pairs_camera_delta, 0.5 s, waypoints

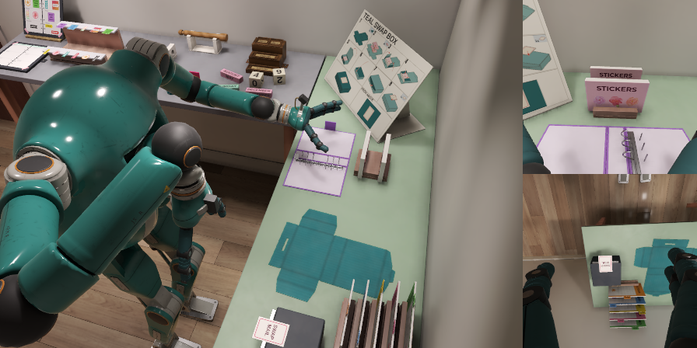R -109 122 791, 5 69 73, 30 -70 65, 126, tips 0 -75 146, 12 74 147, -12 74 147. L 227 -140 1302, 95 27 -13, -29 72 -63, 126, tips 0 101 126, 12 -102 129, -12 -102 129. Base. Camera 989, -5 -68 -73

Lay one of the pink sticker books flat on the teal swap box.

R: position x=+0 y=+0 z=+0 | L: position x=+4 y=+8 z=+6 thumb thumb_x=+0 thumb_y=-5 thumb_z=+4 index index_x=+0 index_y=+5 index_z=+3 middle middle_x=+0 middle_y=+5 middle_z=+3 | base forward=+0 left=+0 turn_left=+0.0
